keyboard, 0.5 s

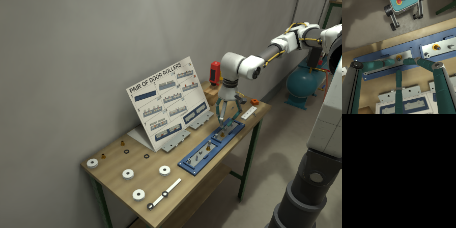R 227 718 888, 0 100 0, -100 0 -4, 24, tips 0 -18 199, 15 9 199, -16 9 199. Base. Camera 801, -1 60 80, 100 1 0

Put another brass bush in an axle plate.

B -6 6 5.0
